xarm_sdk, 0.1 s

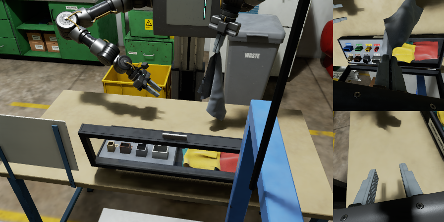R 387 -116 152, 2 77 -63, 100 -3 0, 39. L 443 138 411, 13 -23 -96, 35 92 -17, 2. Base. Camera 1513 84 884, -80 -11 -60, -14 99 0
right.set_servo_cartesian([387.1, -116.2, 152.5, -179.6, -50.7, 88.2])
right.set_gripper_position(300)
left.set_servo_cartesian([443.3, 137.9, 411.1, -169.9, 11.8, 161.2])
left.set_gripper_position(13)
base.move(0.0, 0.0, 0.0)

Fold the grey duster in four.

right.set_servo_cartesian([388.2, -102.5, 156.7, -180.3, -54.3, 88.2])
right.set_gripper_position(277)
left.set_servo_cartesian([444.8, 138.2, 411.0, -169.9, 11.7, 153.7])
left.set_gripper_position(3)
